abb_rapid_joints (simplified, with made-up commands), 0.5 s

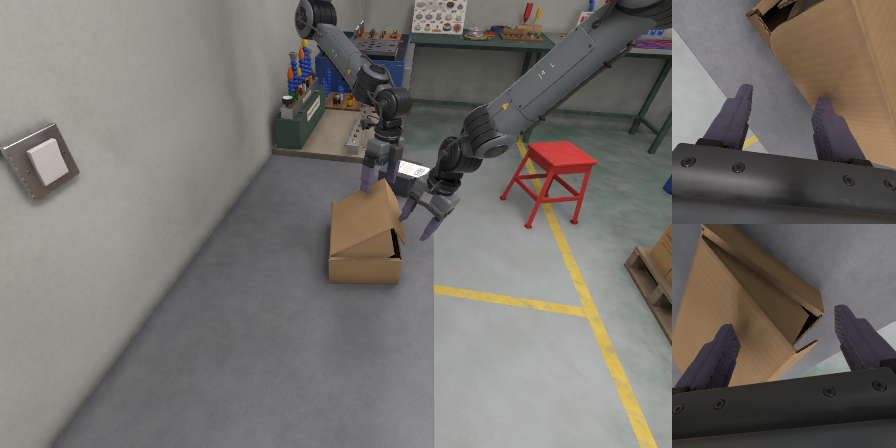R joints 8 10 -79 82 -8 -73 1, 201 52 158, 13 -1 -99, -99 6 -13, 94. L joints 45 45 -121 90 -7 -21 -66, 261 210 130, 12 -28 -95, -10 -96 27, 60. Torso joints 766. Base. Camera 892 526 671, -58 -53 -62, -67 74 0
T_ROB_R: MoveAbsJ [8.5,9.8,-78.8,82.0,-8.5,-73.1,0.7], v10, fine, tool0;
T_ROB_R: g_MoveTo 94.0;
T_ROB_L: MoveAbsJ [44.6,44.5,-121.2,90.4,-7.4,-20.6,-65.9], v10, fine, tool0;
T_ROB_L: g_MoveTo 59.8;
Set_torso [766.3];
Set_base [0.0,0.0,0.0];

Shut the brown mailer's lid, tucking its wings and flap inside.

T_ROB_R: MoveAbsJ [8.7,9.1,-79.8,80.3,-7.8,-72.1,0.9], v20, fine, tool0;
T_ROB_L: MoveAbsJ [43.8,41.1,-120.1,86.1,-8.4,-19.6,-64.7], v50, fine, tool0;
Set_base [0.0,0.1,0.0];
